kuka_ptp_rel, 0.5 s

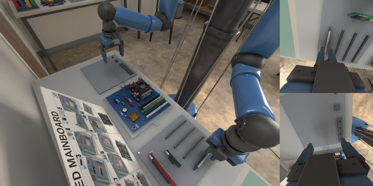R joints 11 -1 114 0 -112 79, 411 -278 126, 0 0 -100, -100 0 0, 94. L joints 25 -3 104 0 -101 -24, 388 356 61, 0 0 -100, 1 -100 0, 16. Torso joints 786. Base. Camera 675 271 556, -40 -47 -78, -78 62 3

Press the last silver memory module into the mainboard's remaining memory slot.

L: PTP_REL {A1 0.12, A2 -0.01, A3 -1.17, A4 0.01, A5 1.18, A6 -0.12}
